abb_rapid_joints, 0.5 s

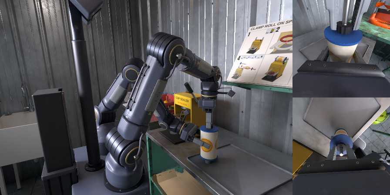R joints -13 23 1 92 -21 72 69, 464 -171 194, -1 0 -100, -73 -69 1, 30. L joints -65 63 -41 115 -29 -57 31, 465 -173 108, 53 -78 -34, -83 -56 0, 72. Torso joints 523. Base. Camera -87 -753 493, 39 90 -21, 91 -41 -6
T_ROB_R: MoveAbsJ [-13.4,23.1,0.7,91.6,-21.0,71.9,68.6], vmax, fine, tool0;
T_ROB_R: g_MoveTo 30.2;
T_ROB_L: MoveAbsJ [-65.5,63.2,-41.1,115.1,-28.6,-57.0,31.1], vmax, fine, tool0;
T_ROB_L: g_MoveTo 71.6;
Set_torso [523.3];
Set_base [0.0,0.0,0.0];

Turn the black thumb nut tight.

T_ROB_R: MoveAbsJ [-22.3,23.2,-11.1,92.0,-16.4,70.0,127.9], vmax, fine, tool0;
T_ROB_R: g_MoveTo 23.6;
T_ROB_L: g_MoveTo 64.7;
Set_base [0.1,-0.1,0.0];
